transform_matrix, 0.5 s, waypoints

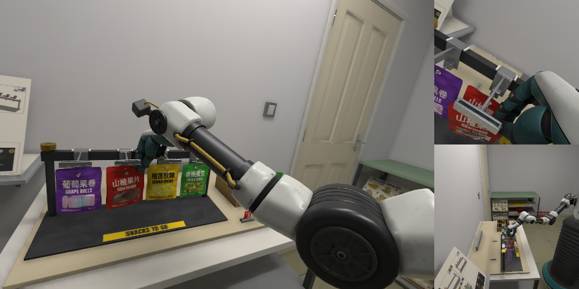R 744 -286 1022, 28 15 -95, 88 -44 19, 0, tips 14 40 124, 23 51 125, 5 53 125, -10 43 56, -22 41 51. Base. Camera 357 63 1230, 44 -87 -24, -87 -48 14
matrix: 0.389 0.877 0.281 0.744 0.885 -0.441 0.152 -0.286 0.257 0.189 -0.948 1.022; gripper: 0.000; thumb: 0.014 0.040 0.124; index: 0.023 0.051 0.125; middle: 0.005 0.053 0.125; ring: -0.010 0.043 0.056; little: -0.022 0.041 0.051
base: 0.000 0.000 0.000

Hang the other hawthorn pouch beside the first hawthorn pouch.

matrix: 0.571 0.777 0.267 0.748 0.796 -0.603 0.054 -0.291 0.203 0.181 -0.962 1.020; thumb: 0.017 0.056 0.118; index: 0.022 0.043 0.122; middle: 0.005 0.047 0.122; ring: -0.010 0.042 0.056; little: -0.021 0.041 0.051
